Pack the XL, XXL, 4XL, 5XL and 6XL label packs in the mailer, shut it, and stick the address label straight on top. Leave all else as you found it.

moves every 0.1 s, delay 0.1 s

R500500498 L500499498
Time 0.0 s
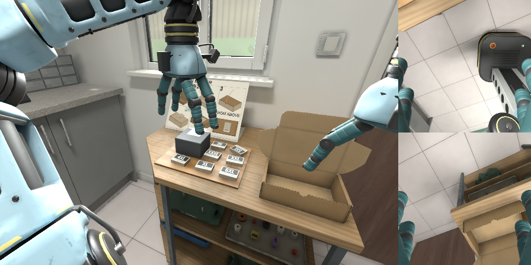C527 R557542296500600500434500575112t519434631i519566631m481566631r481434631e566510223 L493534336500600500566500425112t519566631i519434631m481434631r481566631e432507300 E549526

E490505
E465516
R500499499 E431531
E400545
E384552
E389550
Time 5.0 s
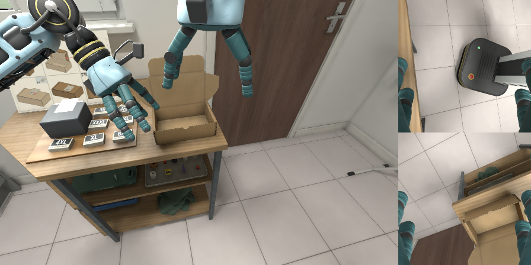C543 R504535318500600500402500520112t519434631i519566631m481566631r481434631e555503265 L470564327548585479505473404112t519566631i519434631m481434631r481566631e392548289 E511543

L500523520519519527500e526467515
L494517520517516525500e522468509
L491511518514512522500e519472505
L490506515511509518500e515478503
L491503511508506514500e511485502
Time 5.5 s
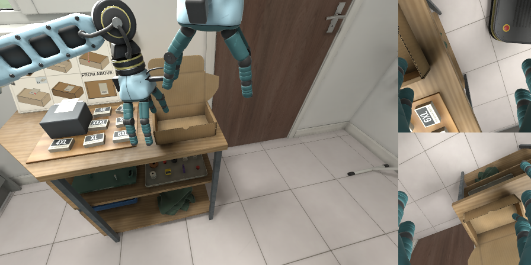C543 R504535318500600500402500520112t519434631i519566631m481566631r481434631e555503266 L469573336510599494485496401112t519566631i519434631m481434631r481566631e402534295 E511543

L494501507e507491501
hold
L499499500501500502500
L500499499501500501500
hold
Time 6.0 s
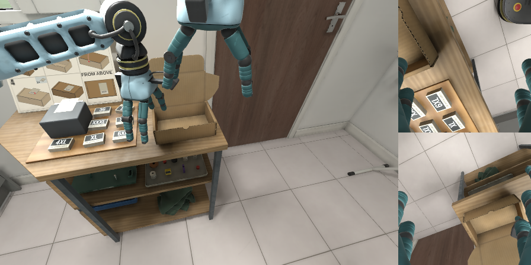C543 R504535318500600500402500520112t519434631i519566631m481566631r481434631e555503266 L467573339500600500481500402112t519566631i519434631m481434631r481566631e405530296 E511543

hold
hold
hold
L501499498
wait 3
R514501498500507502500t500508500i500492500m500492500r500508500 L501507498t500492500i500508500m500508500r500492500
R529503498501515504500t500512500i500488500m500488500r500512500 L501514498t500488500i500512500m500512500r500488500
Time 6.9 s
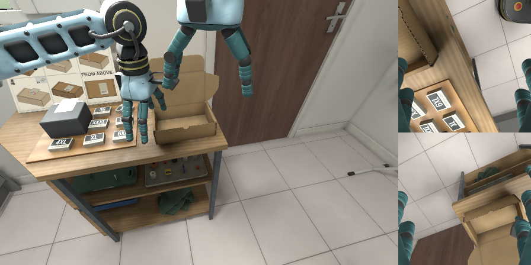C543 R504535318500600500402500520112t519435631i519565631m481565631r481435631e556503265 L467573338500600500481500402112t519566631i519434631m481434631r481566631e405530296 E511543

R549507498501525507500t500511500i500489500m500489500r500511500e553491486 L501519498t500489500i500512500m500511500r500489500
R561510498500532509500t500511499i500490499m500490499r500510499e564496484 L502518498500501500500t500489500i500511500m500511500r500489500
R568512497499536510500t500511500i500489500m500489500r500511500e569504482 L501513499t500489500i500511500m500511500r500489500
R570514497498537510500t500511500i500489500m500489500r500511500e566510481 Lt500489500i500511500m500511500r500489500
R570515497496537510500t500512500i500488500m500488500r500512500e563517480 Lt500489500i500511500m500511500r500489500
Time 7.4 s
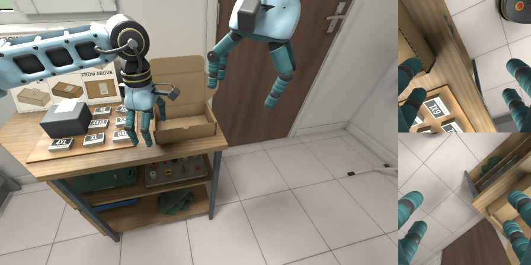C543 R525539318489599503419490558078t519454631i519548631m481548631r481452631e582503258 L467581338500600500480500402078t519546631i519452631m481452631r481548631e404533296 E511543

R569516498495536510500t500512500i500489500m500489500r500511500e558521480 Lt500496500i500509500m500509500r500491500
R569517498494536510500t500512500i500489500m500489500r500511500 Lt500496500i500504500m500504500r500496500
R569518498494536510500t500512500i500488500m500488500r500512500 Lt500500499i500500499m500500499r500500499
R568519498493536510500t500512500i500488500m500488500r500512500 Lt500493499i500509499m500509499r500491499
R568520498492535510500t500508500i500488500m500488500r500512500 Lt500498500i500502500m500502500r500498500
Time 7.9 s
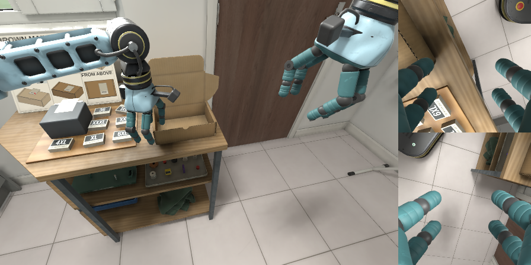C543 R552546317477597505458485589046t519471631i519533631m481533631r481467631e602510250 L467581338500600500480500402062t519539631i519461631m481461631r481539631e404533296 E511543

R567520498490534511500t500506500i500493500m500493500r500507500 Lt500492500i500511499m500511499r500489499
R565520498490533511500i500494500m500494500r500506500 Lt500502500i500498500m500498500r500502500
R556518498491529509500t500503499i500495499m500495499r500505499e523529487
R545514498493523506500t500509497i500486496m500486496r500514496e516523493 Lt500504500
R527508498495513503500t500501500i500498500m500498500r500502500
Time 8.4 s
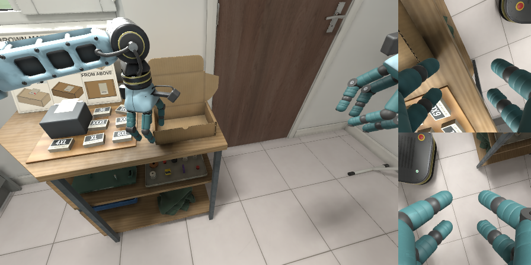C543 R581555317463592508512497599022t519481631i519520631m481520631r481480631e617525240 L467581338500600500480500402055t519536631i519465631m481464631r481536631e403533296 E511543

R512503499498506501500t500498501
hold
hold
hold
R499499499500500500500
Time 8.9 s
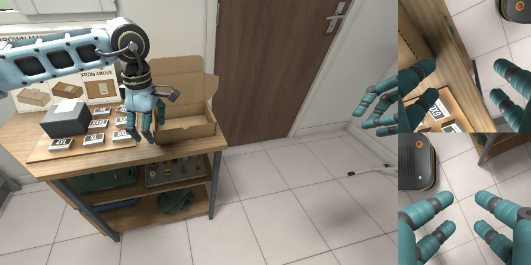C543 R586556317462592508520500598021t519481631i519518631m481518631r481482631e618526239 L467581338500600500480500402057t519537631i519463631m481463631r481537631e403533296 E511543

hold
hold
L499500499
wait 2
L499499499 B503499503
B511497513
B522495528
B534492543
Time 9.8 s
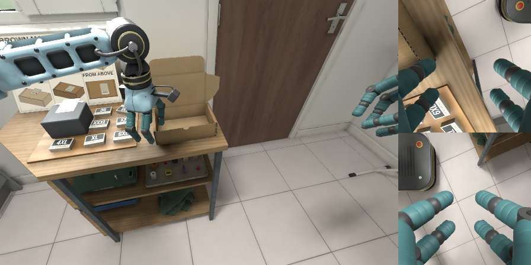C543 R586556317462592508520499598021t519481631i519519631m481519631r481481631e618526241 L467580339500600500480500402057t519537631i519463631m481463631r481537631e404533297 E511543

B544490555
B552489563
B555489567
B556488568
B553489566
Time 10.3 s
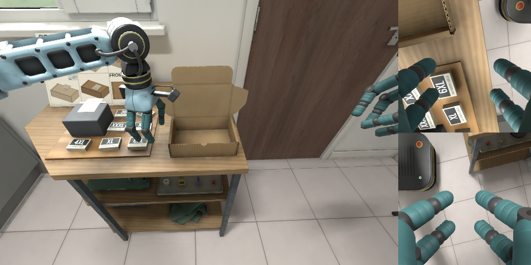C543 R586557317461592508520500598021t519481631i519519631m481519631r481481631e618526240 L467581339500600500480500402057t519537631i519463631m481463631r481537631e403533296 E511543

B547490559
B539492548
B529493535
B517496521
hold
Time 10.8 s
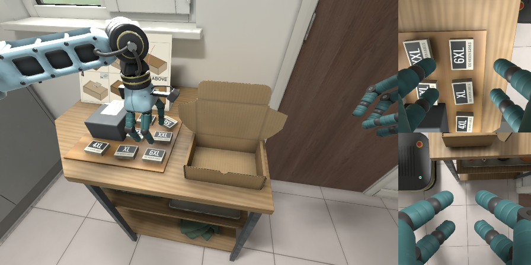C543 R586556316462592508520500598021t519481631i519519631m481519631r481481631e618526239 L467581338500600500480500402057t519537631i519463631m481463631r481537631e403533295 E511543

hold
hold
hold
hold
hold
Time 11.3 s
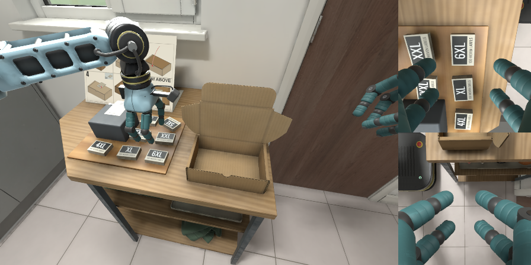C543 R586556317461592508520500598021t519481631i519519631m481519631r481481631e618526240 L467581338500600500480500402057t519537631i519463631m481463631r481537631e403533296 E511543

hold
hold
L499509499
L499520500
L498534499
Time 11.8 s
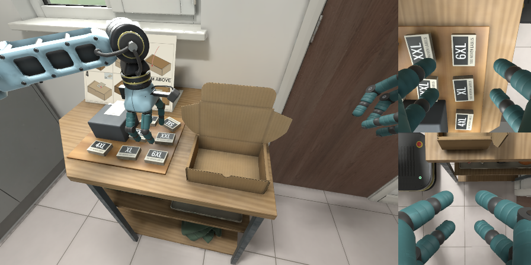C543 R586556317461592508520500598021t519481631i519519631m481519631r481481631e618526239 L467581338500600500480500402057t519537631i519463631m481463631r481537631e403533296 E511543

L497542499500499500500
L497541498
L498533499
L499520499
hold
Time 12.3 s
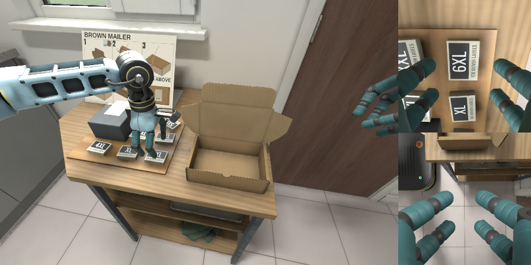C543 R586556317461592508520500598021t519481631i519519631m481519631r481481631e618526239 L466597338500600500481500402057t519537631i519463631m481463631r481537631e402539297 E511543

hold
hold
L500508499
L500518499
L500526499e500506502
